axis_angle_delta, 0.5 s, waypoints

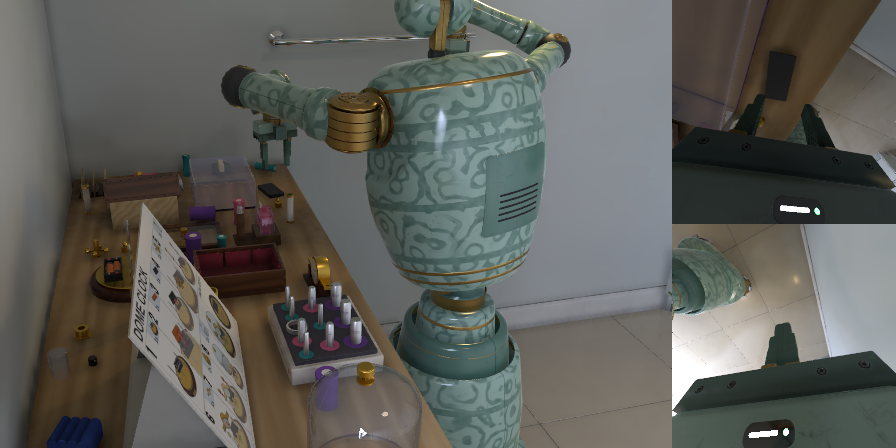R 424 -375 1032, -1 1 -100, 86 -52 -1, 0. L 602 97 835, 0 0 -100, -19 -98 0, 52. Base. Camera -939 1105 1493, 71 -56 -42, -62 -79 1

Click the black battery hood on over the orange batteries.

right position: 0.0 0.0 0.0; rotation: -0.21 -0.98 -0.02 0.7
left position: 0.3 -0.5 -2.4; rotation: -0.29 -0.95 -0.15 0.6
base: 0.0 0.0 0.0
